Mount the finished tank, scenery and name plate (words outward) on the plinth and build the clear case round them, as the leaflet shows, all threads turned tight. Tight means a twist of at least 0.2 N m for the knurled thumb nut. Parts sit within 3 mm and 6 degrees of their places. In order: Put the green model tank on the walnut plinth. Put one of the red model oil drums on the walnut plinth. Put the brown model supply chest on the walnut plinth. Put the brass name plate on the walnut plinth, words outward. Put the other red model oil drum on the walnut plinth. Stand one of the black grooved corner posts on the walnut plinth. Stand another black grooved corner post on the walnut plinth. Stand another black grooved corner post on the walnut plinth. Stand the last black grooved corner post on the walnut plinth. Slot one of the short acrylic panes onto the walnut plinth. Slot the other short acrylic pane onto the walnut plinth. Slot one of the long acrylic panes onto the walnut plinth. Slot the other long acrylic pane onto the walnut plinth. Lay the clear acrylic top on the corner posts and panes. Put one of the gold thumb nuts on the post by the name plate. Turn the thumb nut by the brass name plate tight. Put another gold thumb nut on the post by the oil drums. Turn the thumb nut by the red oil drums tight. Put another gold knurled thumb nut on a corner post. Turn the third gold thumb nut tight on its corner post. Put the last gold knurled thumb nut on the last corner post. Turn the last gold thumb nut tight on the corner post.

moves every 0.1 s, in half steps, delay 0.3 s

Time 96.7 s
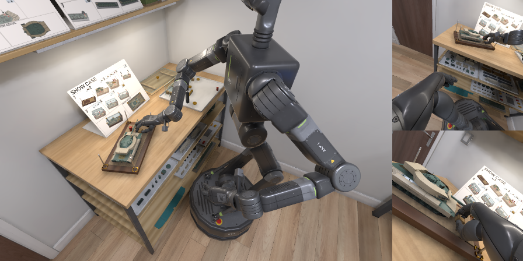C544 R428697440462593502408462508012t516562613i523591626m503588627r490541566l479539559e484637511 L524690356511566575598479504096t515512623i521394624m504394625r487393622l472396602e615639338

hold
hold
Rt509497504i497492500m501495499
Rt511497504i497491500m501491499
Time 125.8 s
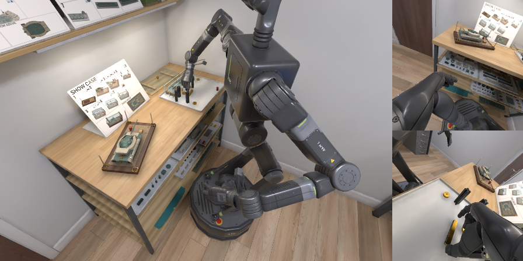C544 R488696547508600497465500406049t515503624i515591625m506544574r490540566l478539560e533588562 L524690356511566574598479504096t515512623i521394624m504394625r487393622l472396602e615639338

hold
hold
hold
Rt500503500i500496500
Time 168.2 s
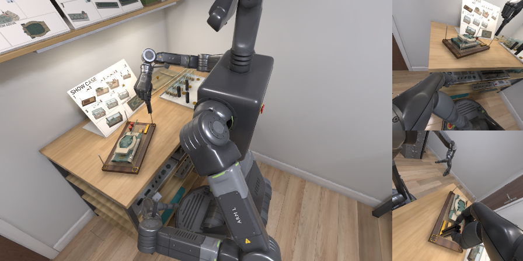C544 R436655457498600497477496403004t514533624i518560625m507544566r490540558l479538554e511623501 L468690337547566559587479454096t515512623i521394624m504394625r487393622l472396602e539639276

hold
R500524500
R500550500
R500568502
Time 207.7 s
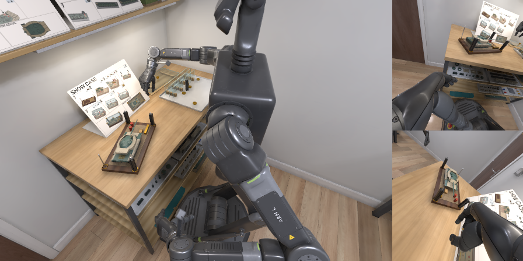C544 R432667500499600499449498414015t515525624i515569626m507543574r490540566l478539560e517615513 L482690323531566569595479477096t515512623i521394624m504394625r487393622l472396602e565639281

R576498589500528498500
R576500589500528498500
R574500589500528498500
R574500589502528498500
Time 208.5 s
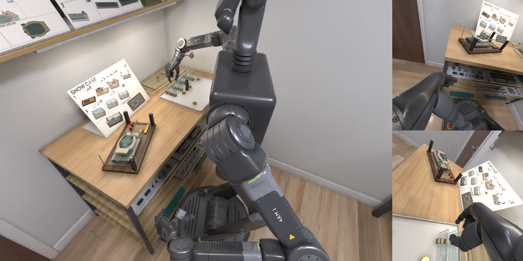C544 R463668536500600499420499440015t515525624i515569626m507543574r490540566l478539560e542593519 L482690323531566568595479477096t515512623i521394624m504394625r487393622l472396602e565639281

R554528564500520498500
R529544535
R505542507
R498524498502500500500
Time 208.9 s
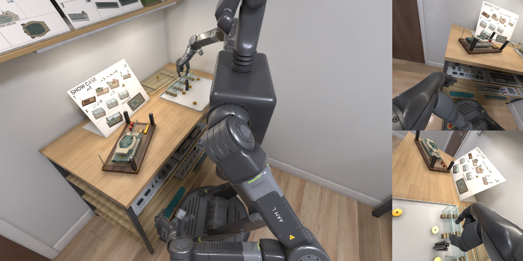C544 R478669554500600499411499455015t515525624i515569626m507543574r490540566l478539560e545587518 L482690323531566568595479477096t515512623i521394624m504394625r487393622l472396602e565639281

hold
hold
hold
hold
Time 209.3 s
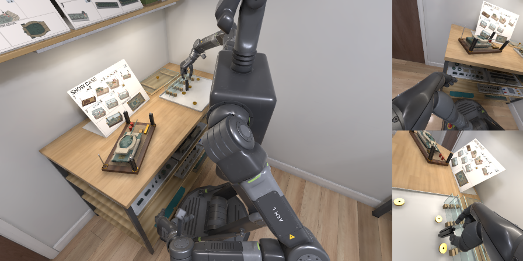C544 R482676559500600499409500459015t515525624i515569626m507543574r490540566l478539560e543592519 L482690324531566568595479477096t515512623i521394624m504394625r487393622l472396602e565639281

hold
R496498499
R494498497
hold
hold
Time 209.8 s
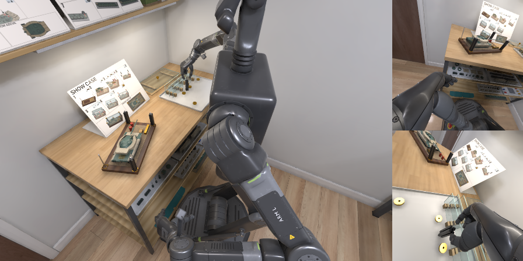C544 R482676559500600500409500459015t515525624i515569626m507543574r490540566l478539560e544591519 L482690323531566568595479477096t515512623i521394624m504394625r487393622l472396602e565639281

hold
R498514498
R498528496500498500500
R498536496
R498528498
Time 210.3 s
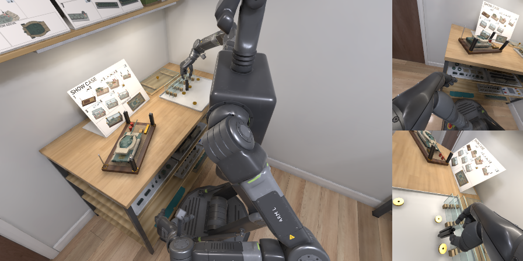C544 R481676558500600500409500459015t515525624i515569626m507543574r490540566l478539560e544592519 L482690323531566568595479477096t515512623i521394624m504394625r487393622l472396602e565639281

R498516498
hold
hold
hold
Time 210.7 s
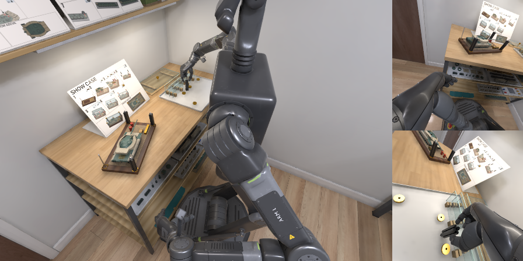C544 R481682558500600500409499459015t515525624i515569626m507543574r490540566l478539560e542597518 L482690324531566568595479477096t515512623i521394624m504394625r487393622l472396602e565639281

Rt500504500i500494500
hold
Ri500494500
Rt500503501i500494500
Rt500503500i501494500
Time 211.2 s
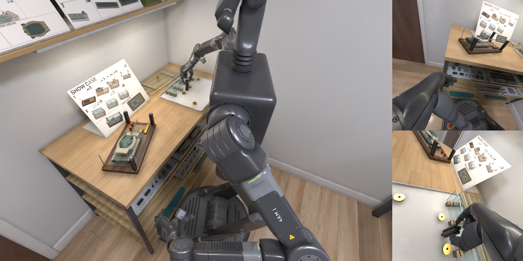C544 R482683558500600500409500459012t515527624i515566626m507543574r490540566l478539560e542597518 L482690323531566568595479477096t515512623i521394624m504394625r487393622l472396602e565639281

Rt500504500i501494500
Rt500505498i501495498
Rt501513496i502487495m500500498r500500498l501501498
Rt502520493i503480492m500500497r500500497
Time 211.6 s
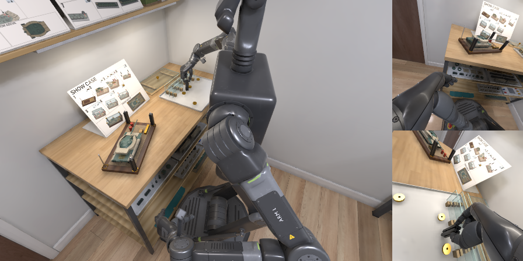C544 R481683558500600500409500459007t515530625i515560626m507543574r490540566l478539560e542597518 L482690323531566568595479477096t515512623i521394624m504394625r487393622l472396602e565639281

Rt503522492i504479491m500500497l501501497
Rm500500497r500500497
Rt502521493m500500497r500500497l500500498
Rt504520493i497479490m500500497r500500497l500500498
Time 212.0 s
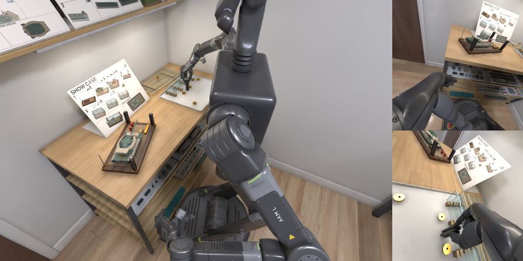C544 R482683558500600500409500459005t515531624i516559625m507544572r490541564l479540558e542597518 L482690323531566568595479477096t515512623i521394624m504394625r487393622l472396602e565639281

Rt508520494m500500497r500500497l500500498
hold
Rt511519493i493480490m500500497r500501498l502498500
Ri492480491m500500498
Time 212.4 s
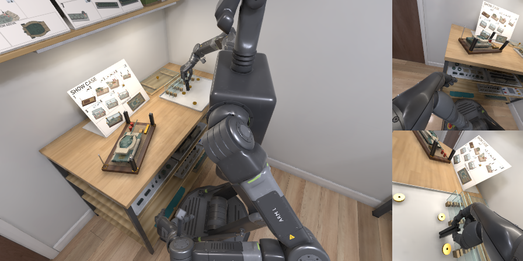C544 R481683558500600500409500459001t510534623i526556625m507544568r490540561l479540555e542597518 L482690323531566568595479477096t515512623i521394624m504394625r487393622l472396602e565639281

Ri495479490
Rt507522492i500481492
Rt501521493i502482493
Rt497520493i504483494
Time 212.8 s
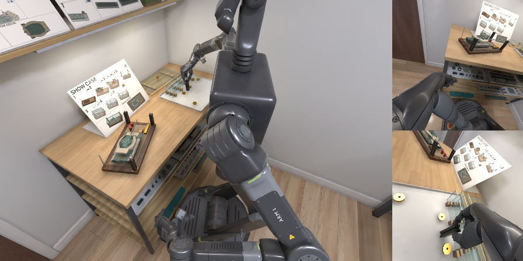C544 R482683558500600500409500459004t513532624i519558625m507544565r491541559l480538555e542597518 L482690323531566568595479477096t515512623i521394624m504394625r487393622l472396602e565639281

hold
hold
hold
hold
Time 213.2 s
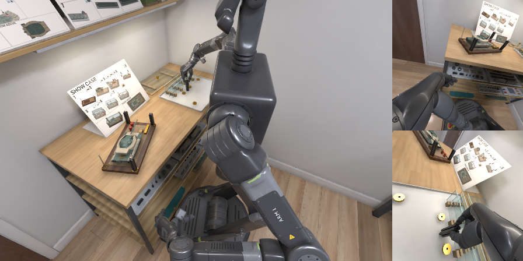C544 R481683558500600500409500459004t516532624i516559626m507544565r491541559l480538555e542597518 L482690323531566568595479477096t515512623i521394624m504394625r487393622l472396602e565639281

R498488498
R498474498
R498440500
R498410498
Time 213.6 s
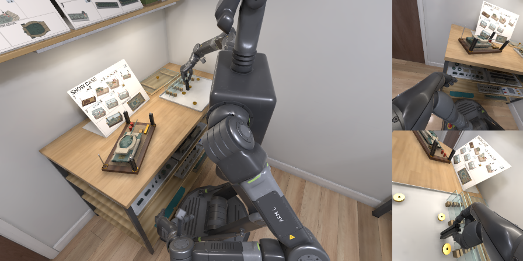C544 R481683558500600500409500459002t511534623i520559626m507544565r491541559l480538555e542597518 L482690323531566568595479477096t515512623i521394624m504394625r487393622l472396602e565639281

R498390498
R497390494500498498500
R494400481500492500500
R491414463500482500500
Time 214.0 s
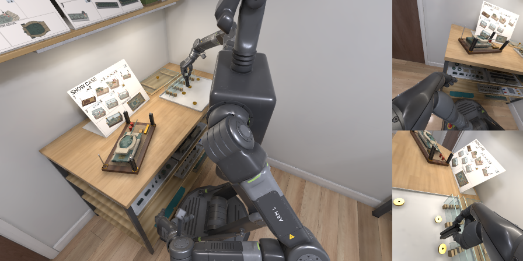C544 R481673558500600500409500459002t511534623i520559626m507544565r491541559l480538555e544589519 L482690324531566568595479477096t515512623i521394624m504394625r487393622l472396602e565639281

R489446441498472500500
R485474425498466500500
R481494416498464500500
R481498416500464500500
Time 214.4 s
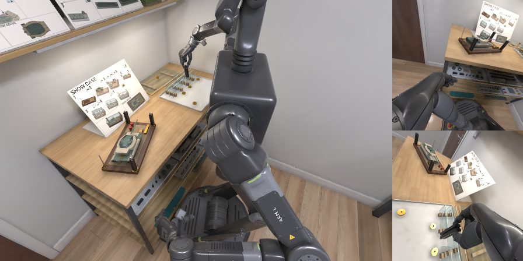C544 R481653555500600501412500453002t510534623i520559626m507544565r491541559l480538555e547574517 L482690323531566568595479477096t515512623i521394624m504394625r487393622l472396602e565639281

R483500415500462500500
R483498415498462500500
R484498417498462500500
R484498417498462500500
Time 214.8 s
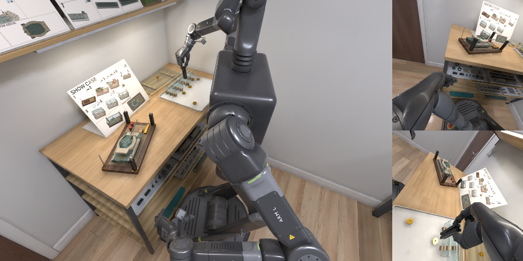C544 R478650539500600500425500434002t510534623i520559626m507544565r491541559l480538555e548570516 L482690323531566568595479477096t515512623i521394624m504394625r487393622l472396602e565639281

R483498415500462502500
R483498415500462502500
R483498415498462500500
R483498415498462500500
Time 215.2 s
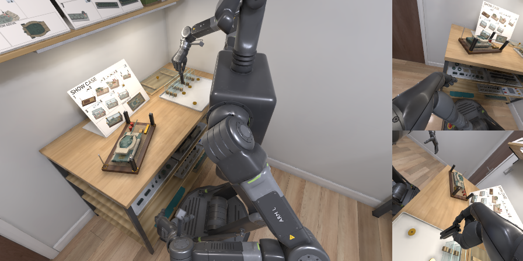C544 R475650521499600499448499414002t510534623i520559626m507544565r491541559l480538555e547570516 L482690323531566568595479477096t515512623i521394624m504394625r487393622l472396602e565639281

R481498416498462500500
R482498418498464500500
R486500433500470500500
R490498451500478500500
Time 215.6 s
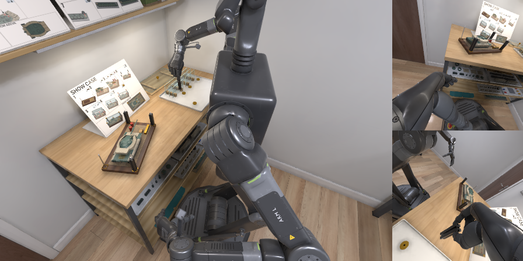C544 R473650506499600499470499405002t510534623i520559626m507544565r491541559l480538555e546573517 L482690323531566568595479477096t515512623i521394624m504394625r487393622l472396602e565639281

R493498473
hold
hold
hold
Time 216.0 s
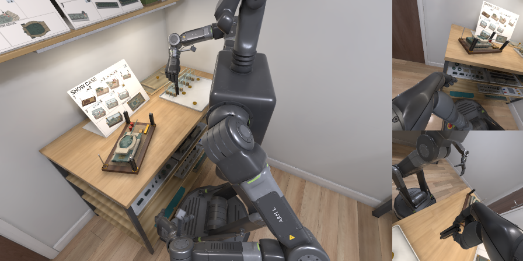C544 R470650493499600499490499400002t510534623i520559626m507544565r491541559l480538555e543585519 L482690323531566568595479477096t515512623i521394624m504394625r487393622l472396602e565639281

R485500480
R469500460e482590498
R450500436498502500500e461626491
R437498419498504500500e441618483
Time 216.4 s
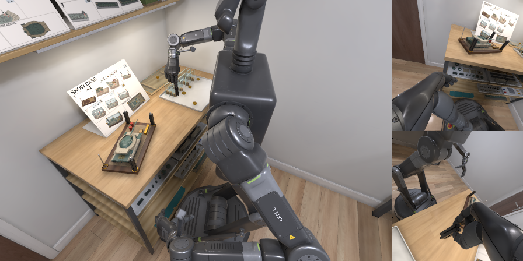C544 R470650491499600498492498400002t510534623i520559626m507544565r491541559l480538555e543587519 L482690323531566568595479477096t515512623i521394624m504394625r487393622l472396602e565639281

R430498408500506500500e422604476
R430496406500506500500
R430496406498504502500
R432498406498504502500
